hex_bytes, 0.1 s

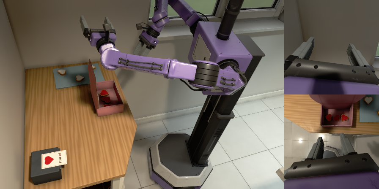R 54 663 1004, -43 86 -26, -51 0 86, 48. L -147 435 880, -41 -27 87, 86 19 47, 94. Base. Camera 971, 7 68 73, 99 -11 0

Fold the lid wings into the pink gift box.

8008008008008008007E677673882892876A827000800800800
